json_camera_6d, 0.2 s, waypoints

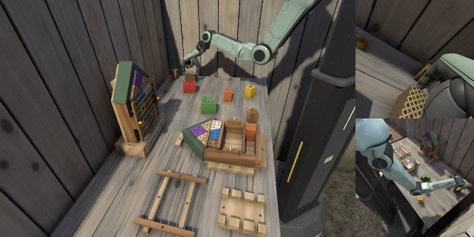R 89 -307 1354, 10 80 59, -88 -20 43, 47, tips 19 12 149, 19 103 150, 8 53 78, -13 50 70. Base. Camera 637, -10 -80 -59
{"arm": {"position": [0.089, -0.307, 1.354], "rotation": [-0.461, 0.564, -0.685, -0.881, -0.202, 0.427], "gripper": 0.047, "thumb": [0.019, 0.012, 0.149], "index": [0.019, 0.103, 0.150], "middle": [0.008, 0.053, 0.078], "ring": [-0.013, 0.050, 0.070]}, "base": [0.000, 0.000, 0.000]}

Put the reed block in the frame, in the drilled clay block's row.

{"arm": {"position": [0.088, -0.325, 1.331], "rotation": [-0.446, 0.568, -0.692, -0.889, -0.192, 0.415], "gripper": 0.032, "thumb": [0.021, 0.039, 0.146], "index": [0.022, 0.077, 0.148], "middle": [0.008, 0.054, 0.077], "ring": [-0.013, 0.050, 0.068]}, "base": [0.000, 0.000, 0.000]}
